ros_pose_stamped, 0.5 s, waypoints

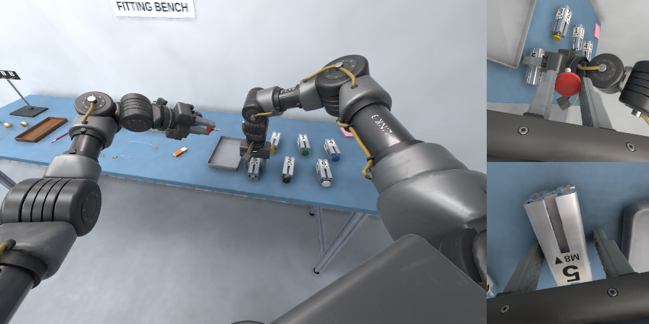R 613 -322 836, 5 -4 -100, 56 83 0, 60. L 653 -166 1042, 6 -86 -50, -35 -49 80, 29. Camera 125 -36 1397, 65 -31 -69, -43 -90 0
right_pose: {position: {x: 0.6135, y: -0.3223, z: 0.8364}, orientation: {x: 0.295, y: 0.955, z: -0.009, w: 0.031}}
right_gripper: {position: 0.0599}
left_pose: {position: {x: 0.6532, y: -0.1655, z: 1.0424}, orientation: {x: 0.855, y: -0.140, z: 0.115, w: 0.487}}
left_gripper: {position: 0.0288}

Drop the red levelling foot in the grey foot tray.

right_pose: {position: {x: 0.6051, y: -0.3338, z: 0.9131}, orientation: {x: 0.296, y: 0.955, z: -0.009, w: 0.031}}
left_pose: {position: {x: 0.6761, y: -0.2001, z: 1.0092}, orientation: {x: 0.885, y: -0.230, z: 0.225, w: 0.337}}
left_gripper: {position: 0.0228}
